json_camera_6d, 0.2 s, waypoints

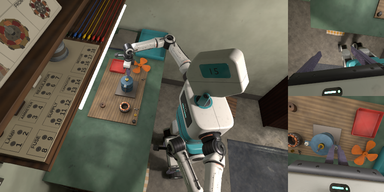R -124 -182 1436, -6 53 84, 17 -83 54, 14. L 128 353 1000, -6 54 84, -9 -84 53, 128. Base. Camera 2103, 6 -54 -84
{"right": {"position": [-0.124, -0.182, 1.436], "rotation": [-0.984, -0.175, 0.039, 0.169, -0.827, 0.536], "gripper": 0.014}, "left": {"position": [0.128, 0.353, 1.000], "rotation": [-0.994, 0.046, -0.102, -0.094, -0.842, 0.531], "gripper": 0.128}, "base": [0.000, 0.000, 0.000]}

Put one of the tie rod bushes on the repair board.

{"right": {"position": [-0.123, -0.187, 1.428], "rotation": [-0.984, -0.175, 0.039, 0.168, -0.827, 0.536], "gripper": 0.000}, "left": {"position": [0.128, 0.353, 1.000], "rotation": [-0.994, 0.046, -0.102, -0.094, -0.842, 0.531], "gripper": 0.128}, "base": [0.000, 0.000, 0.000]}
